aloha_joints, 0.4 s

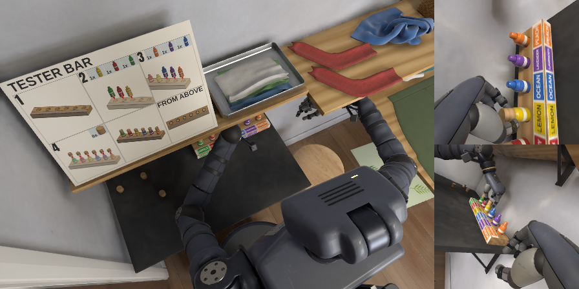R joints 1 52 6 81 118 -74 -73, 469 -386 73, 16 50 -85, 52 69 50, 10, tips 15 29 124, 15 65 125, 6 43 74, -10 40 66, -21 39 60. L joints 41 2 -52 90 12 -76 -6, 575 -70 75, 33 25 -91, -59 81 0, 9, tips 18 -30 124, 15 -61 125, 7 -45 63, -10 -43 56, -22 -42 51. Torso joints 673. Base. Camera 98 219 1085, 38 -20 -90, -47 -88 0
[0.723, 0.028, -0.907, 1.569, 0.217, -1.326, -0.100, 0.09, 0.018, -0.030, 0.124, 0.015, -0.061, 0.125, 0.007, -0.045, 0.063, -0.010, -0.043, 0.056, -0.022, -0.042, 0.051, 0.026, 0.913, 0.110, 1.408, 2.061, -1.296, -1.279, 0.11, 0.015, 0.029, 0.124, 0.015, 0.065, 0.125, 0.006, 0.043, 0.074, -0.010, 0.040, 0.066, -0.021, 0.039, 0.060, 0.673, 0.000, 0.000, 0.000]

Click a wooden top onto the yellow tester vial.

[0.720, 0.028, -0.908, 1.565, 0.215, -1.321, -0.100, 0.00, 0.016, -0.044, 0.120, 0.017, -0.046, 0.120, 0.007, -0.045, 0.063, -0.010, -0.043, 0.055, -0.021, -0.041, 0.052, 0.026, 0.912, 0.110, 1.408, 2.061, -1.297, -1.280, 0.11, 0.015, 0.029, 0.124, 0.015, 0.064, 0.125, 0.006, 0.044, 0.074, -0.010, 0.040, 0.066, -0.021, 0.039, 0.060, 0.673, 0.000, 0.000, 0.000]
